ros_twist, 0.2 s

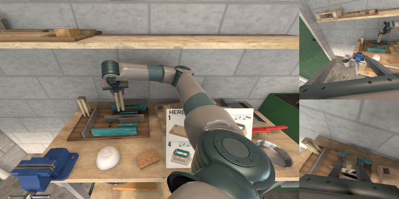R 659 -391 1115, 50 -36 -79, -59 -81 0, 44. L 332 329 1397, 76 -34 -55, -42 -91 -2, 128. Base. Head -49 35. Camera 112 -66 1490, 54 -62 -57, -75 -66 0

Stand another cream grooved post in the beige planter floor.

right_twist: {linear: {x: -0.152, y: -0.179, z: -0.009}, angular: {x: 0.02, y: 0.02, z: -0.02}}
right_gripper: {position: 0.034}
left_twist: {linear: {x: 0.000, y: 0.000, z: 0.000}, angular: {x: 0.00, y: 0.00, z: 0.00}}
left_gripper: {position: 0.128}
cmd_vel: {linear: {x: 0.000, y: 0.000}, angular: {z: 0.00}}
head: {pan: 0.00, tilt: 0.00}
